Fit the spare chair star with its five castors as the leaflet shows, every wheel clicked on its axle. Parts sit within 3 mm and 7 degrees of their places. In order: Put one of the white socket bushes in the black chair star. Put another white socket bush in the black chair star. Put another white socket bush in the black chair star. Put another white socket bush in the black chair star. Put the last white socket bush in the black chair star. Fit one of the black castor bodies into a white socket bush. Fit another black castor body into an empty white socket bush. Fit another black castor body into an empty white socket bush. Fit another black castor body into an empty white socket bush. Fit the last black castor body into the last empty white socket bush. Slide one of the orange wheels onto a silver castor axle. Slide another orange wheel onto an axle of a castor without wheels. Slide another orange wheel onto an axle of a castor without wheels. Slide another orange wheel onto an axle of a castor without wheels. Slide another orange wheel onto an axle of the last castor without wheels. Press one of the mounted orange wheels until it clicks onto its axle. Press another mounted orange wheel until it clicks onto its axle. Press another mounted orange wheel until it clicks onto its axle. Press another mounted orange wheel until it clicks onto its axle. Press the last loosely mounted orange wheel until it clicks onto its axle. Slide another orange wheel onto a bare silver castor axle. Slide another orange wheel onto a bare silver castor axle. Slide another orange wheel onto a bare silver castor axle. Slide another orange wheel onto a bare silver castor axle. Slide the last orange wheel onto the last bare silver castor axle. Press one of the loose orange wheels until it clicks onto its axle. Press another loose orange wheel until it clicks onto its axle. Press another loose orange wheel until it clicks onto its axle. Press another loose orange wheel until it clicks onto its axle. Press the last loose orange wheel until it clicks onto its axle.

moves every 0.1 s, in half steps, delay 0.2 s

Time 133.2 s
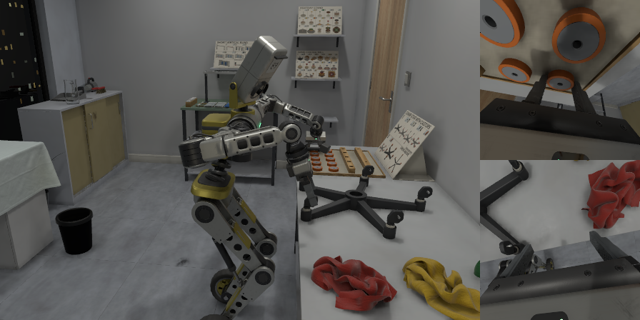C518 R556616514537593495487500401110e465581517 L606655774506587549401500512049e536585764

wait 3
L500494500
L498480497
L496452483496500500500
L496430467493500500500
L491414449489500502500
L486408433486500504500
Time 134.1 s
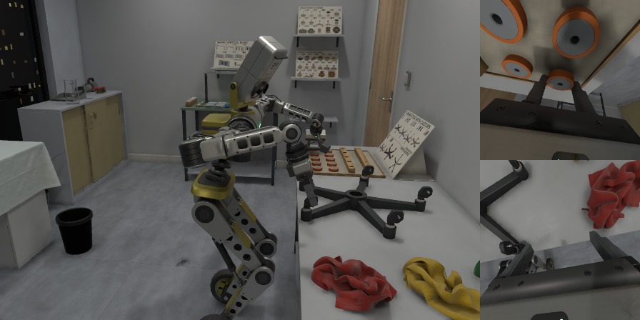C518 R556616514537593495487500401110e465581517 L605648772506588548401500513049e534584765

L483416418482500505500
L483434409479500504500
L481454396476500503500
L479472385474500504500
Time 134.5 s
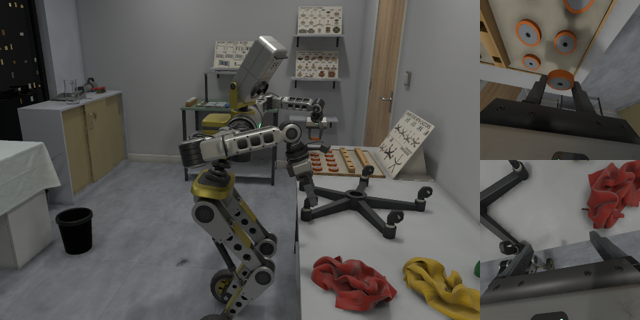C518 R556616514537593495487500401110e465581517 L602630757505593537401500513049e534582765

L477486377473500506500
L475498371470500505500
L475502367470500505500
L474502365468500506500
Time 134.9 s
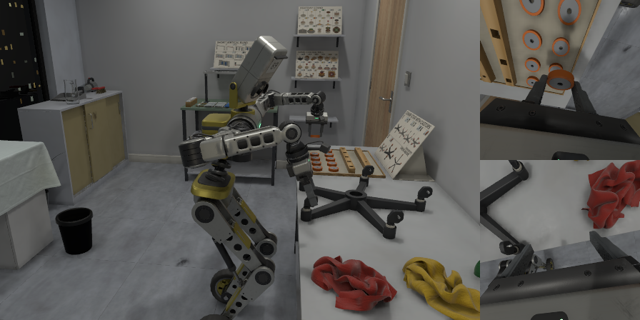C518 R556616514537593495487500401110e465581517 L598624736503597522401500513049e538579764

L475502367468500506500e535482480
L475502367467500504500e537482476
L475500367469500503500e539484475
L474500365467500504500e543488470
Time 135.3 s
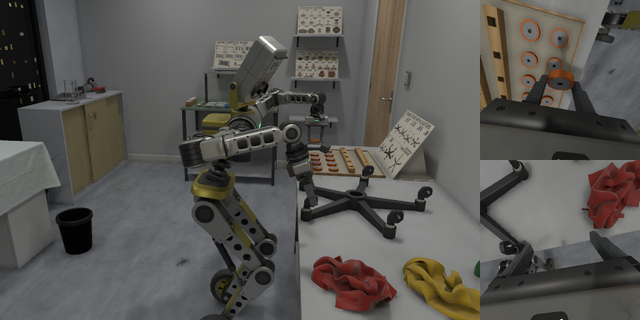C518 R556616514537593495487500401110e465581517 L592624704499600498401499514049e547575759

L474500365468500506500e547488466
L474500365468500506500e549490462
L474500365467500504500e550494456
L476498366469500503500e553496452
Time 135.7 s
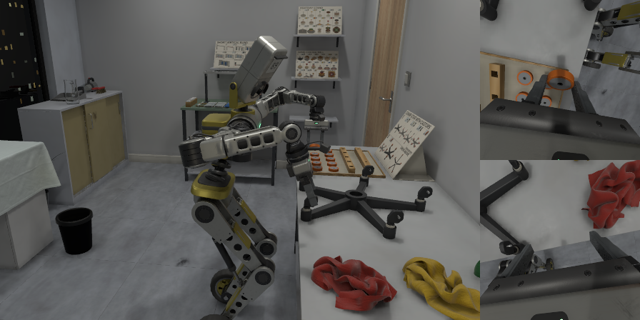C518 R556616514537593495487500401110e465581517 L587624676496597476401499514049e557573751

L475498367468500506500e552498448
L474496365468500506500
L475496367467500504500
L475496367467500504500
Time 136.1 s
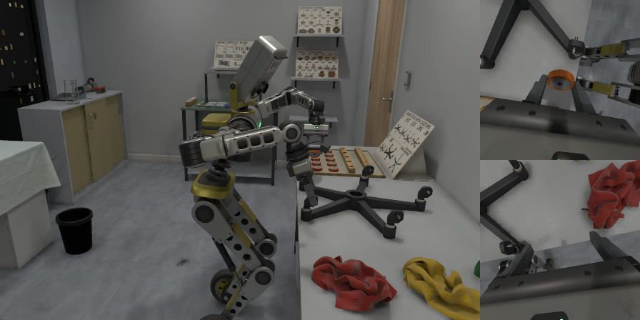C518 R556616514537593495487500401110e465581517 L581624648493589456401499515049e568572740

L475496367467500504500
L475496367469500503500e544510420
L474500370470500505500e539512416
L476506373470500505500e534520412
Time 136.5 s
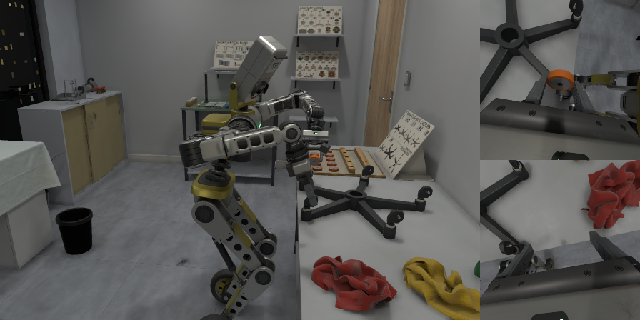C518 R556616514537593495487500401110e465581517 L576623620490577437401500515049e578574724

L479520381470500505500
L479536388472498504500
L481552399476498503500
L481560410479500504500
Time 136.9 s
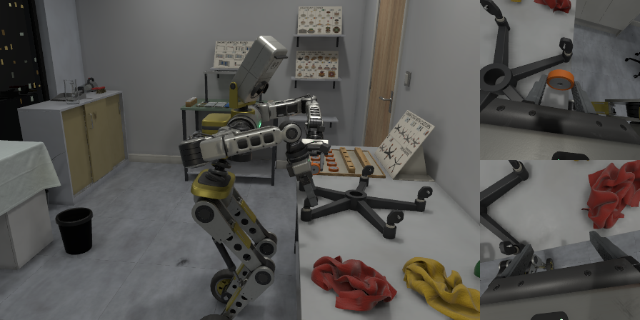C518 R556616514537593495487500401110e465581517 L572625597488564425401500516049e583578709

L486556426483500504500
L489546441488500500500
L492526453493500500500
L495512465
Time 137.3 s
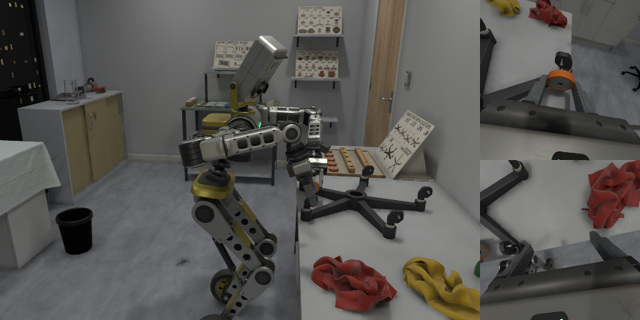C518 R556616514537593495487500401110e465581517 L568636578486552416401500516049e585591694

L498504478e498504478
L497502488e500496488
L498500494
hold
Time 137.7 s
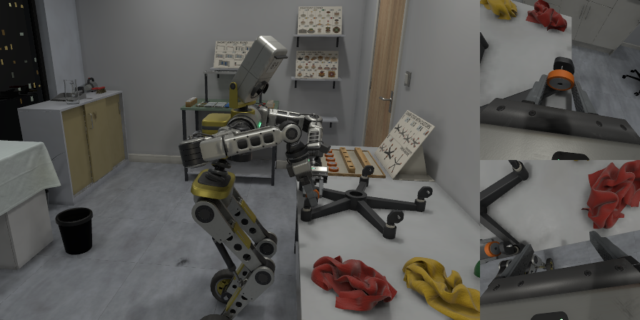C518 R556616514537593495487500401110e465581517 L566640570486550414401500516049e584596687

hold
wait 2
L501498497
L502496492
hold
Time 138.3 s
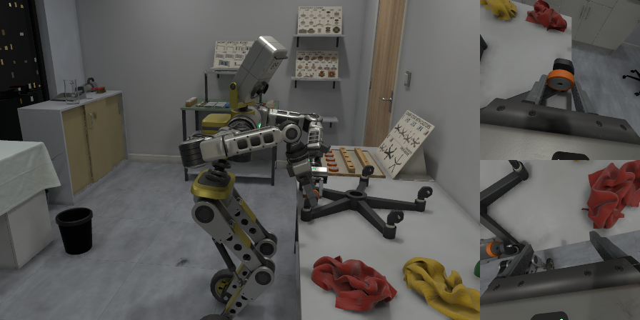C518 R556616514537593495487500401110e465581517 L566640569486550414401500516049e584596686

hold
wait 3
L499502498
hold
L499502491
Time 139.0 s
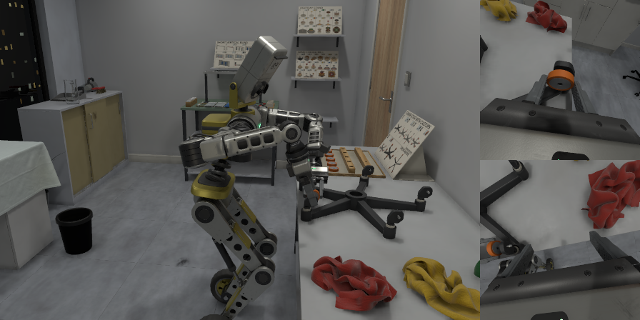C518 R556616514537593495487500401110e465581517 L566639568486550414401500516049e584595685

L499500487
L496500483
L498498485
L498500489
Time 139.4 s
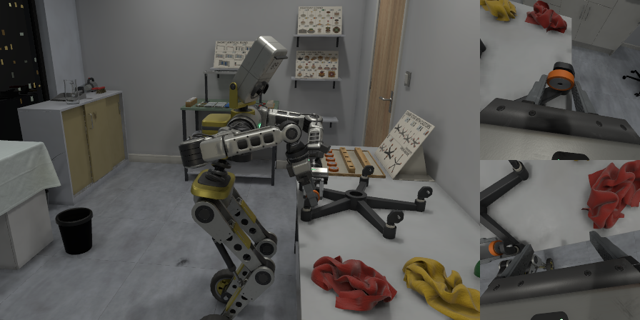C518 R556616514537593495487500401110e465581517 L566639566486550414401500516049e584595683

L501500497
hold
hold
hold
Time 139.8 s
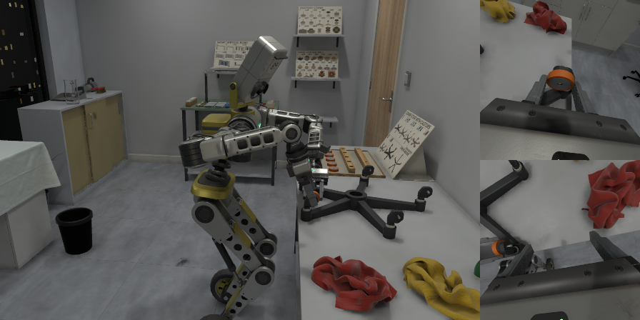C518 R556616514537593495487500401110e465581517 L566639564486550414401500516049e584596681

L500500500500500500515
hold
hold
hold
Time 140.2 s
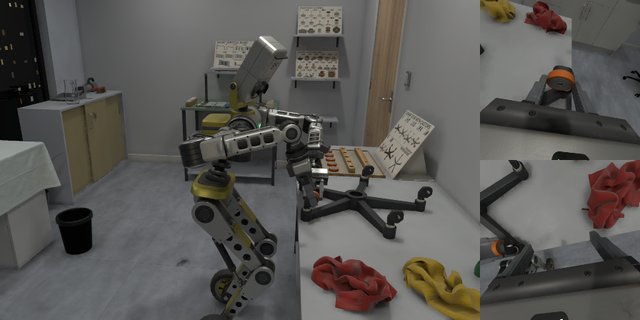C518 R556616514537593495487500401110e465581517 L566639564486550414401500516064e584596681

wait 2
L501496509
L504488521
L510472546506500498500
L511460569514502496500
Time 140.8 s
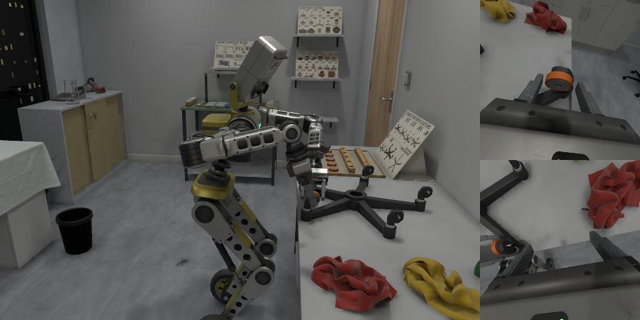C518 R556616514537593495487500401110e465581517 L566639565486550414401500516064e584596682

L516454592519504493500e505420571
L518456607523506492500
L520466618528506492500
L521478622531506490500
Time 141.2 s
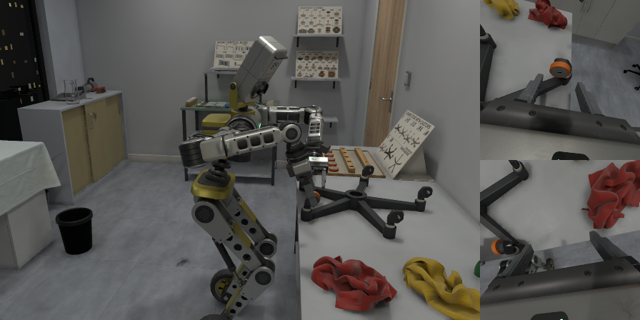C518 R556616514537593495487500401110e465581517 L569630582487559420402502517064e585581698

L523490625533506489500
L523500630533508489500
L524506634532508491500
L524506634534506490504e462476579
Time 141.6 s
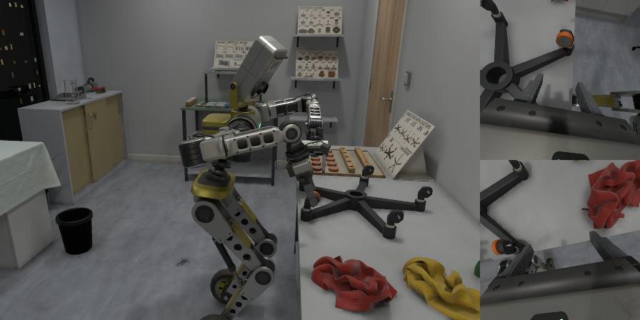C518 R556616514537593495487500401110e465581517 L573626605490574433402505521064e582574712

L525506633533506489500e457476575
L526506635533506489500e454482569
L525506636534506490500
L525504636534506490500
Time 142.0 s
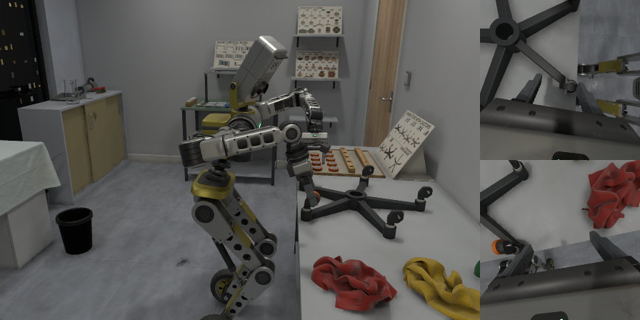C518 R556616514537593495487500401110e465581517 L579627636494589455404508528068e571569734

L526502635534506490500
L528502637536508489500e449500554
L525504636536508489500e447500550
L525502636533506489500e445508547
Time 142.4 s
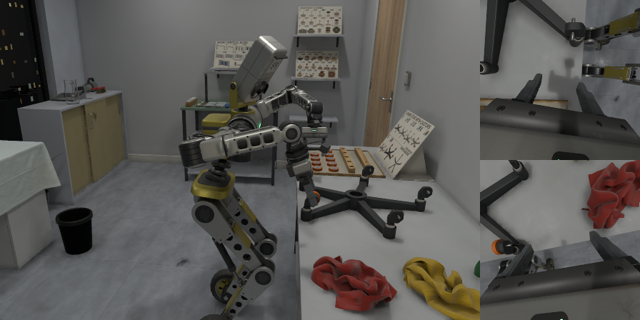C518 R556616514537593495487500401110e465581517 L584628662499597474406508533068e563569744

L528500637533506489500
L528500637534506490500
L528500637536504489500
L526502635535504487500
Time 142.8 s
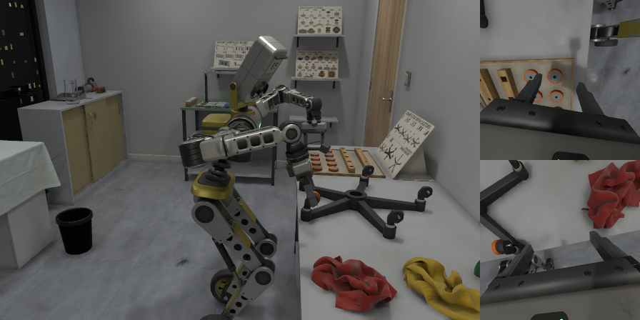C518 R556616514537593495487500401110e465581517 L590628694508600500409507541068e548573757

L525508633533506489500
L526516630532506491500
L524530624532506491500
L524542615530504491500
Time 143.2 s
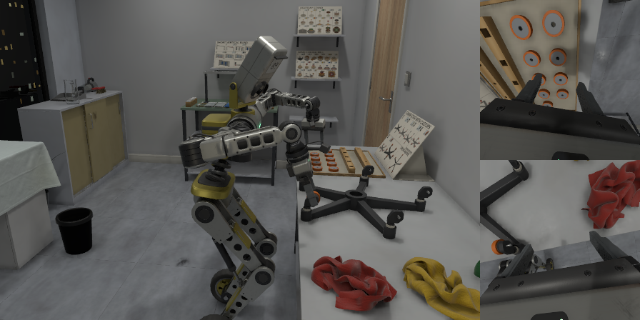C518 R556616514537593495487500401110e465581517 L595629722516596523411504545068e537580764

L520552599523504492500
L517556579519504493500
L512546552513502494500
L509528530508500497500
